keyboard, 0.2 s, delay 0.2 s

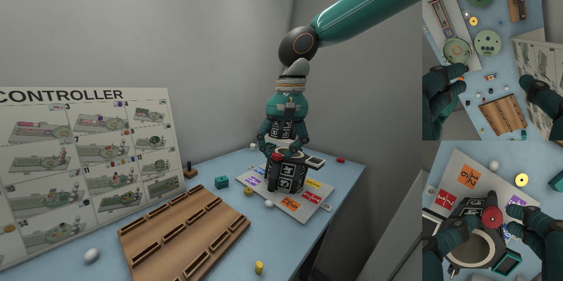R 176 155 338, -1 100 -1, -94 -1 34, 32, tips 0 -25 146, 12 24 147, -12 24 146. L -380 -4 46, 0 100 0, -28 0 96, 62, tips 0 40 145, 12 -39 146, -12 -39 146. Base. Head -46 20. Camera 288, 0 34 94, 100 0 0

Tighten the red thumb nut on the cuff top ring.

R> f1 x1
